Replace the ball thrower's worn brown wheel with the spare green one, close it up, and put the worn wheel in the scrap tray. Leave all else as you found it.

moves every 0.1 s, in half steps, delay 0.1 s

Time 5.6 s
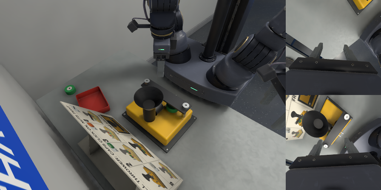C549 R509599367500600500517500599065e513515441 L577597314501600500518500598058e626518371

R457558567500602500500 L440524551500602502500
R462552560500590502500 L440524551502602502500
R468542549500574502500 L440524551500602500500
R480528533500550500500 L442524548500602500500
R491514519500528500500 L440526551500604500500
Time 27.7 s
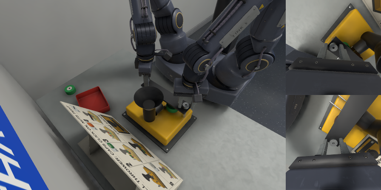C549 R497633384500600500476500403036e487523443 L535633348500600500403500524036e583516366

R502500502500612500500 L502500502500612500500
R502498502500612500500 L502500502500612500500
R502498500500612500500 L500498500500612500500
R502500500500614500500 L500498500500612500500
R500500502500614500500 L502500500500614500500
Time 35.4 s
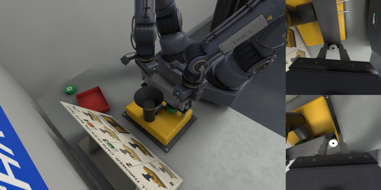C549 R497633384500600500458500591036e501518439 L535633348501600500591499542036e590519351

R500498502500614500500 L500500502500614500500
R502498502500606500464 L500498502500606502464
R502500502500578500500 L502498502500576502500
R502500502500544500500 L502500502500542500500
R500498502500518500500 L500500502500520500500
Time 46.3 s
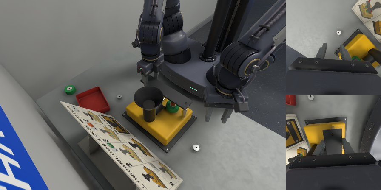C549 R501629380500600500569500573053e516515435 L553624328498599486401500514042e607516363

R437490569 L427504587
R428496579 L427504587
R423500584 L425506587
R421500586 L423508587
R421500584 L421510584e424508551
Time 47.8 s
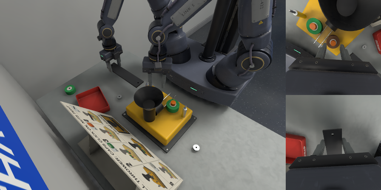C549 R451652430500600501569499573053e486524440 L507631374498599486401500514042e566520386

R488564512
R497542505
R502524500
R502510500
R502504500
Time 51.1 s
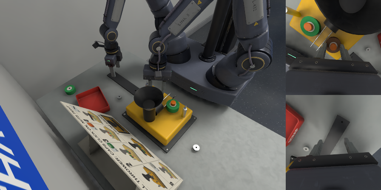C549 R454651425496600500511501599068e488523444 L507640374498599486401500514042e560523387

R538438454499398506500 L502500500500500500465
R538438454497400506500
R540436454497398505500
R540438454494400503500
R538442456494406503500
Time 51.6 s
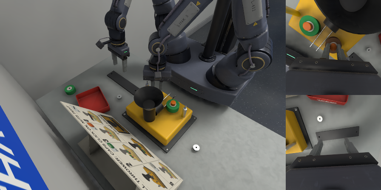C549 R464634413493599493425500566068e499518460 L507641374498599486401500514020e559523387

R531454465496426503500
R523468477498450500500
R512484488498474498500
R505494495
hold
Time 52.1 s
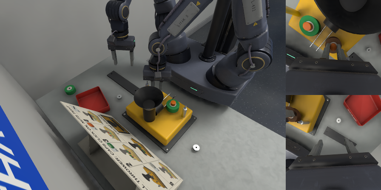C549 R471624405498599486401500513068e503518467 L507641374498599486401500514020e559523387

hold
R512500486 L502490500
R524502470 L506476497
R541504446 L515460490
R554504426 L529454476
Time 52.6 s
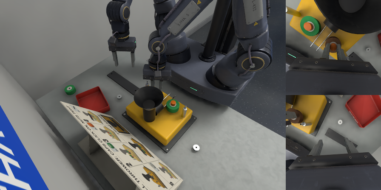C549 R472624402499599486401500513068e502518465 L507639374498599486401500514020e561522387

R562504412 L550458457
R568508410 L571464442
R573514419 L581468432
R580520434 L585470428
R585530460 L585474428
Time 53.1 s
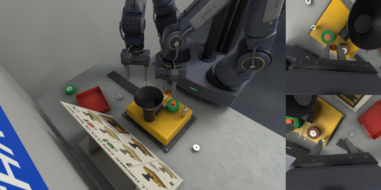C549 R489627380498599487401500514068e499518447 L521628361498599487401500514020e578516378

R586536480 L585474428
R568530493 L584478426
R542518498 L580484422
R518508501 L575492417
L571500413
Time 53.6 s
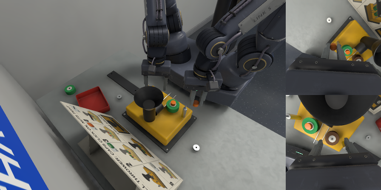C549 R507634374498599486401500514068e504518434 L543623341498599487401499514020e602515366

L561506419
L549506431
L530504457
hold
L500498500
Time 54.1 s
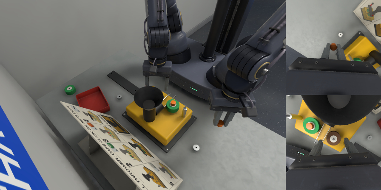C549 R507635374498599486401500514068e504518434 L557624322498599487401500514020e610516362

hold
R502500502
hold
hold
L499498504
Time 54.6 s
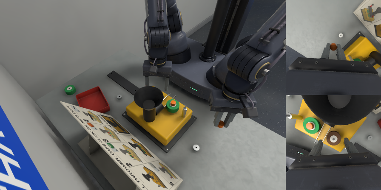C549 R508635374498599486401500514068e504518434 L557624322498599486401500514020e610516362

hold
hold
hold
R500504502
R500510502
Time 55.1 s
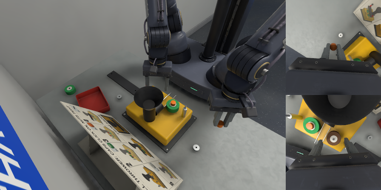C549 R508635374498599486401500514068e504518434 L557624322498599486401500514020e610516362

R500520502
R500528502
R500536502
R500538502
R501536504
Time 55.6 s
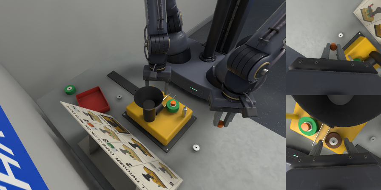C549 R507642374499599486401500514068e504520428 L557624322498599486401500514020e610516362

R503528504
R502516502
hold
hold
R500498502500500500460
R500498502500500500460
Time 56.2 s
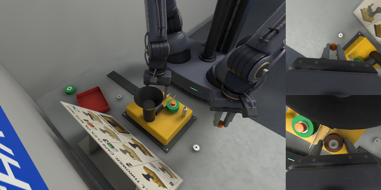C549 R508647374498599486401500514068e504522422 L557624322498599486401500514020e610516362

R500498502500500500460
R500498502500500500460
R500500502500500500490
R500500502500500500490
R500498502500500500490
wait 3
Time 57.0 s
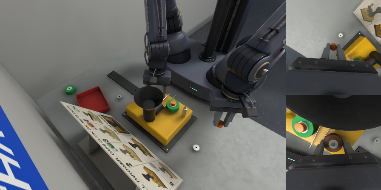C549 R507647374499599487401500514054e504522422 L557624322498599486401500514020e610516362

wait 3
R501500504
hold
hold
R500490502
R500478502
R500460502
R501444504
R495430505
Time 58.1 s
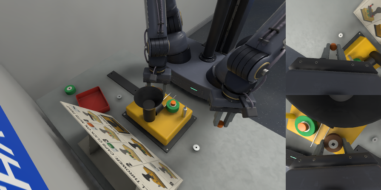C549 R507643374498599487401500514054e504520426 L557624322498599486401500514020e610516362

R487424508
R467434511
R441450512
R417478512
R401500512
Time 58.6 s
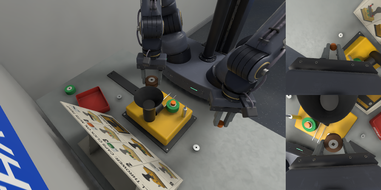C549 R500626376499599486401501513054e502517444 L557624322498599486401500514020e610516362

R392520511
R392530509498500502500
R396538507
R394542507
R394542509
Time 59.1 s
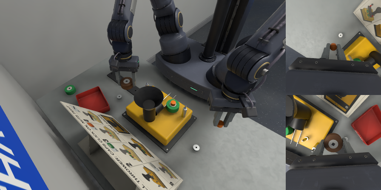C549 R472631378499599486401501513054e493521441 L557624322498599486401500514020e610516362

R396540508
R398540508
R396542507
R400540506
R406538507
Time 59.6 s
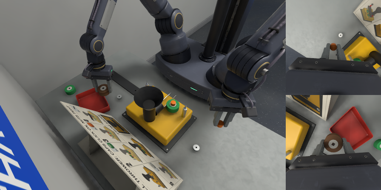C549 R444643380499599486401501513054e477531435 L557624322498599486401500514020e610516362

R422530505
R446520504
R472510502
hold
hold
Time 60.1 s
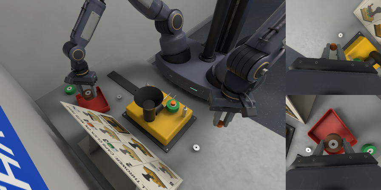C549 R425650381498599486401500513054e467541432 L557624322498599486401500514020e610516362

hold
hold
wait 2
R502496500
hold
hold
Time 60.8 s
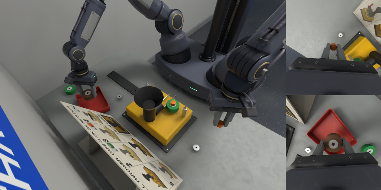C549 R425650380498599486401500513054e467541432 L557624322498599486401500514020e610516362

hold
R502510502
R504522501
R506542499
R506554499
R504556501
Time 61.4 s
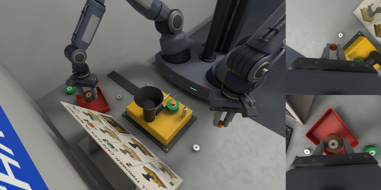C549 R426655380498599486401500513054e466543430 L557624322498599486401500514020e610516362

R502548502
R502534502
R502518502
hold
hold
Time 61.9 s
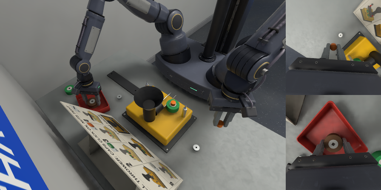C549 R426666380498599486401500513054e462549427 L557624322498599486401500514020e610516362

hold
R500500500500500500515
R500500500500500500513
hold
hold
hold
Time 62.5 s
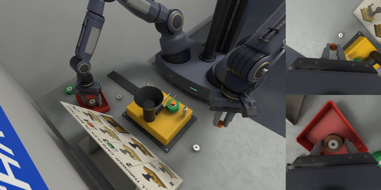C549 R426667380498599486401500513067e462549427 L557624322498599486401500514020e610516362

hold
R502498502
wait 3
R502490500
R502480500
R502464502
R499452504500500500509
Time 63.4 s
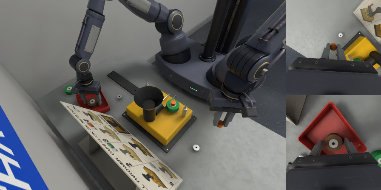C549 R426664380498599486401500513067e463548427 L557624322498599486401500514020e610516362

R487448508500506500500
R470452516498514500500
R443458528498526500500
R421466541496536501500
R408476551496540501500
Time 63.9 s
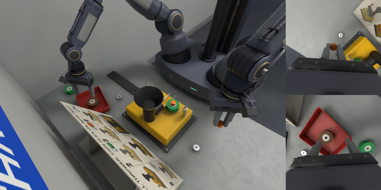C549 R417652384496599485404500527076e465543432 L557624322498599486401500514020e610516362

R409488559496542503500
R412506565496544503500
R421520568496542503500
R432526562496538503500
R448520550497530505500
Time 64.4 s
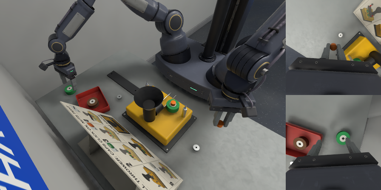C549 R394652401489598485421501562076e459549437 L557624322498599486401500514020e610516362

R474512528499516504500
hold
R502498500
R502498500500500500500
hold
hold
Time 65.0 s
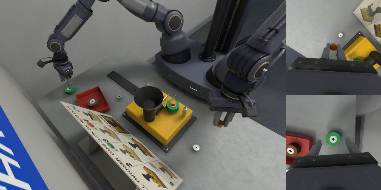C549 R388655406485598485428500570076e456552439 L557624322498599486401500514020e610516362

R502502500
R502508500
R502518500
R502526500
R502534500
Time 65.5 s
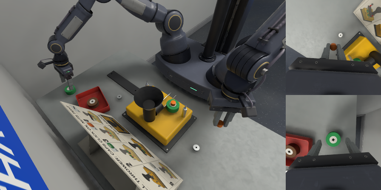C549 R388657406486598485428500570076e456553439 L557624322498599486401500514020e610516362

R502538500
R500534500
R502526500500500500460
R502514500500500500460
R502506502500500500460
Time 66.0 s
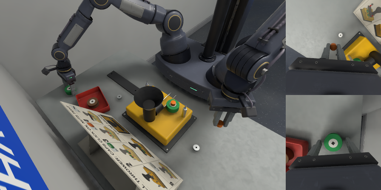C549 R388666405486598485428500570076e453559437 L557624322498599486401500514020e610516362

R502500502
R502498502500500502460
R502496500500500502460
R502498500500500500490
R502498500500500500490
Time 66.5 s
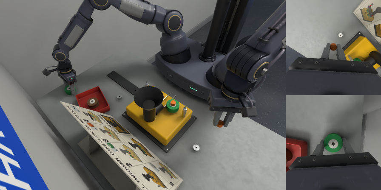C549 R388667405485598485428500570055e453559437 L557624322498599486401500514020e610516362

R502498502500500500490
hold
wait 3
R504488499
R512476498500498500500
R530458496500494500500
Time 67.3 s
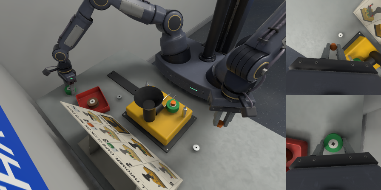C549 R388667405485598485428500570055e453559437 L557624322498599486401500514020e610516362

R552442495500490500500
R571430490500488500500
R583428488500486500500
R589428488500484498500
R591430487500482498500
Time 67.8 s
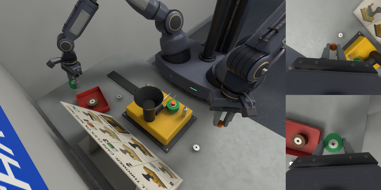C549 R403652403486598484422499563055e463543441 L557624322498599486401500514020e610516362

R595432485500482498500
R596442482502484500500
R602454478502484500500
R605464473500482498500
R609472471500482498500
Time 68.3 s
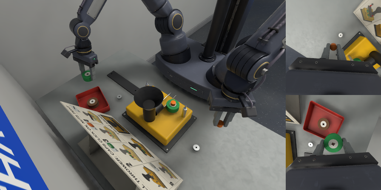C549 R428636398489598482414499550055e480527447 L557624322498599486401500514020e610516362

R613476468500484500500
R613480468500484500500
R611480468500484498500
R609478469500484498500
R611478468500482500500
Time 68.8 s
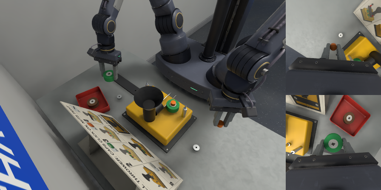C549 R457630390492598481407500536055e492520451 L557624322498599486401500514020e610516362

R611478468500482500500
R613478468500482498500
R609478471500484498500
R607482471500484498500
R599498472500484500500
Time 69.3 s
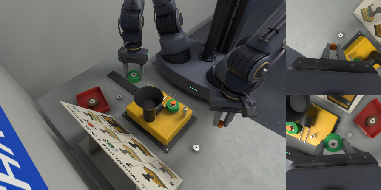C549 R486624381495598480402500521055e499518453 L557624322498599486401500514020e610516362

R591518473500482500500e516496453
R569538476500484498500
R548550481500488498500
R525536492
R508512499498498500500
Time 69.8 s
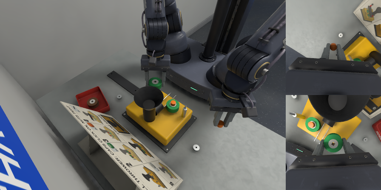C549 R507631374498598480400500507055e502517441 L557624322498599486401500514020e609516362

hold
hold
R500498502
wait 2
R501498504
hold
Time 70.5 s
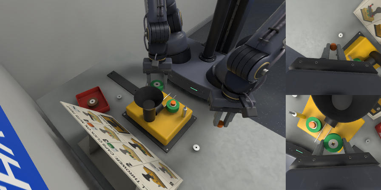C549 R508632374498598479400500507055e502517439 L557624322498599486401500514020e609516362

hold
R500500502
hold
R500500502
R500502502
R500510502
R500516500
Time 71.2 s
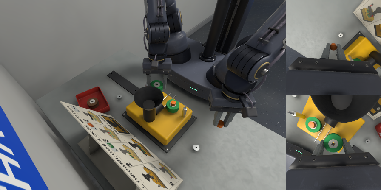C549 R507633374498598479400500507055e502518439 L557624322498599486401500514020e609516362

R500522500
R502526502
R503528504
R500528502
R500528502
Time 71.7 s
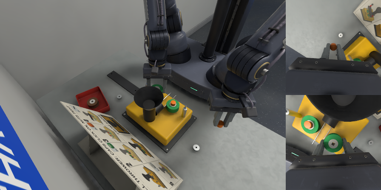C549 R507640374499598479400500507055e502519432 L557624322498599486401500514020e610516362

R500530502
R500528500
R500524502
R500516502
hold
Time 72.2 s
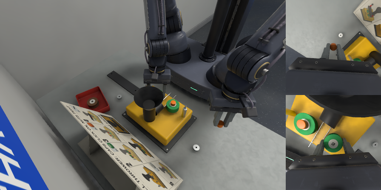C549 R507647374499598479400500507055e503521424 L557624322498599486401500514020e609516362

R500502502
hold
hold
R500502502500502500514
R500502502500502500512
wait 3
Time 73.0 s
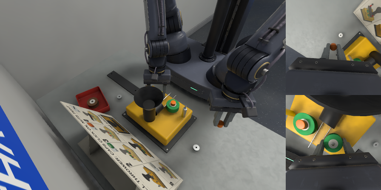C549 R507647374499598479400500507055e503521423 L557624322498599486401500514020e609516362

hold
hold
hold
R500490502
R500480502
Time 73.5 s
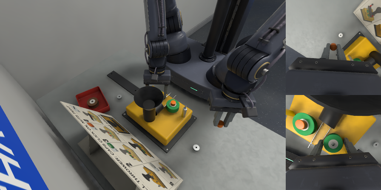C549 R507648374498598479400500507067e504521423 L557624322498599486401500514020e610516362

R500464502
R500450502500500500510 L499498506
R492436503502508500500 L492498515
R482428502502520500500 L480498531
R468418504504536499500 L461498554
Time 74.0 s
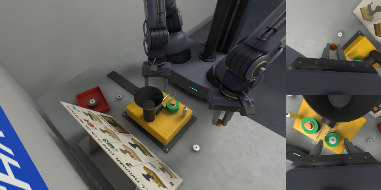C549 R506635374498598480401500512067e502518434 L556624324498599486401500513020e609516362

R457410508504552499500 L444498575
R448416515506562497500 L433498586
R443440526506564497500 L430500589e444492532
R441480543506564497500 L427502585e433494540
R438514559506566497500 L421506586
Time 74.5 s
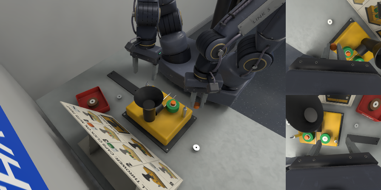C549 R493616378491599487419500559077e504516450 L540624344499599486401501514020e599514367

R438542573503566495500 L419512582
R440554577503564495500 L418516578
R442558577503562495500 L417516574
R440560579503564495500 L417518574
R442558577501564496500 L428516565
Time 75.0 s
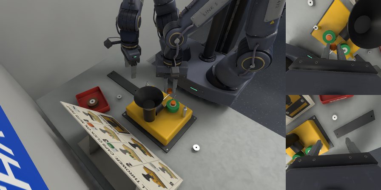C549 R477628397491600496467500594077e502516453 L518628365499599486401501513020e577516379

R440558579501566496500 L439514555
R444556575501564496500 L468508531
R444556575499564494500 L491502511
R442558575499564494500
R442556573499562496500
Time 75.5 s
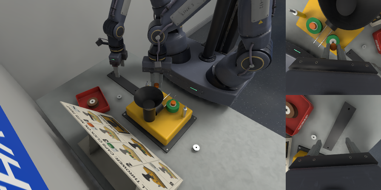C549 R460644418496600501527500596077e495519447 L507630374498599486401500514020e566520386

R445554570497560496500
R452548561498554498500
R466534545498538498500
R481518525498522500500
R491506511500510500500
